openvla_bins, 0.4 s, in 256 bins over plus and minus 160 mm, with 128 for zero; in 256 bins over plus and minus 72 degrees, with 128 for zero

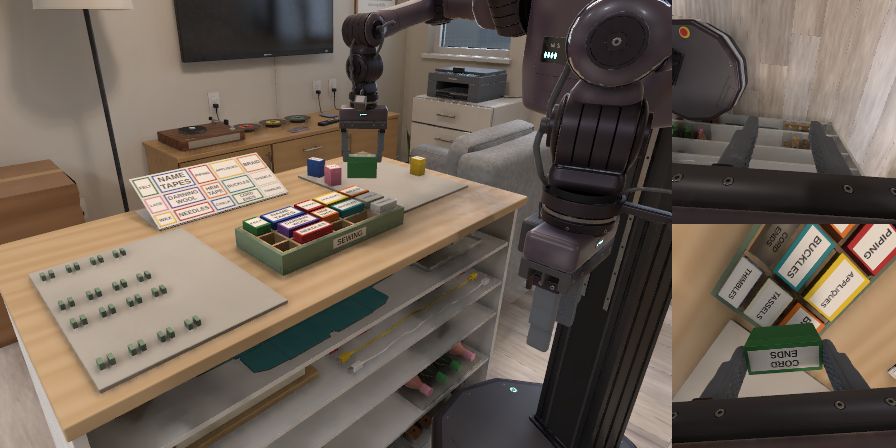R 64 -165 1120, 0 91 42, -100 -2 5, 72. L 230 107 488, 1 91 41, -72 29 -63, 51. Base. Camera 467, 0 -91 -41

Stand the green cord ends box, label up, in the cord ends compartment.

125 165 66 127 73 103 161 128 128 128 128 128 128 118 128 128 128
